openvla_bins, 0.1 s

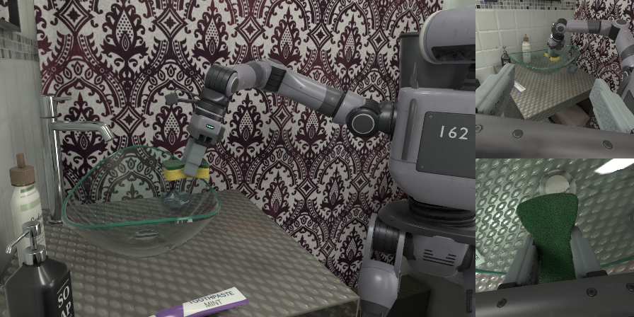R -113 19 783, -37 92 13, -31 -25 92, 38. L 550 -152 575, -97 -2 24, 24 -12 96, 94. Camera 400, 3 -97 -25

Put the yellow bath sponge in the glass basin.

116 141 130 128 124 128 102 128 128 128 128 128 128 255
